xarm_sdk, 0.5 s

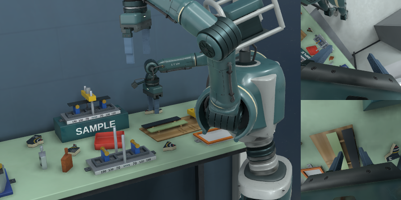R 510 -367 993, 0 -1 -100, 76 -65 1, 49. L 276 312 1421, 0 0 -100, 0 100 0, 110. Base. Camera -195 1411 1688, 36 -88 -32, -93 -36 -6
right.set_servo_cartesian([510.0, -367.3, 993.1, 179.7, 0.3, 49.1])
right.set_gripper_position(377)
left.set_servo_cartesian([276.1, 311.6, 1420.9, -180.0, 0.0, -180.0])
left.set_gripper_position(850)
base.move(0.0, 0.0, 0.0)

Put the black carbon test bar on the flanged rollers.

right.set_servo_cartesian([506.8, -370.3, 934.8, 179.7, 0.3, 49.1])
left.set_servo_cartesian([276.2, 311.5, 1421.0, -180.0, 0.0, -180.0])
base.move(-0.3, 0.0, 0.0)
